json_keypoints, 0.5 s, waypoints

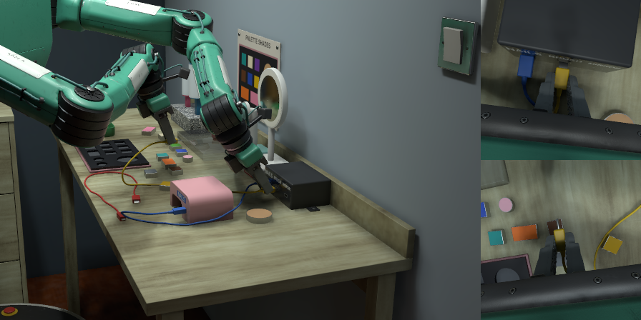R 457 158 100, 27 22 -94, 60 -80 -1, 13. L 726 63 37, 40 33 -85, 62 -79 -1, 17. Base. Camera 1085 -1416 578, -26 92 -30, 96 28 2
{"right": {"points": [424.9, 132.3, 213.1, 447.1, 171.3, 100.6, 466.9, 145.2, 100.2]}, "left": {"points": [677.7, 23.3, 138.8, 737.7, 48.8, 36.3, 715.0, 77.7, 36.9]}, "base": [0.0, 0.0, 0.000]}

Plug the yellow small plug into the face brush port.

{"right": {"points": [424.9, 131.6, 213.1, 450.9, 165.6, 100.5, 463.0, 149.6, 100.3]}, "left": {"points": [685.0, 30.3, 137.9, 741.1, 63.3, 36.6, 728.7, 79.1, 36.8]}, "base": [0.0, 0.1, 0.000]}
